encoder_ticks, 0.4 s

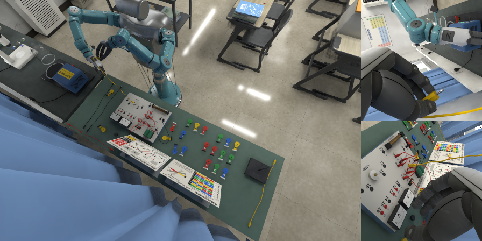R joints 123 50 -115 108 114 -41 -42, 490 -151 352, 34 -3 -94, 9 100 0, 26, tips 15 26 124, 24 67 125, 6 67 125. L joints 102 27 -46 95 92 -74 -57, 497 32 614, 77 -28 -57, 35 94 0, 8, tips 14 -34 124, 24 -56 126, 6 -58 125. Torso joints 379. Base. Camera 887 859 1378, -31 -22 -92, -49 87 -5
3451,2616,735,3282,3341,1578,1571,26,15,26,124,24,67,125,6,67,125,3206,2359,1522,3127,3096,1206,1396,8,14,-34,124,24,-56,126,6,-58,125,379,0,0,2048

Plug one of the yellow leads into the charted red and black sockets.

3451,2613,735,3282,3340,1579,1574,26,15,26,124,24,67,125,6,67,125,3205,2361,1523,3127,3097,1206,1394,0,16,-45,121,23,-50,124,6,-54,123,379,9,-54,2059
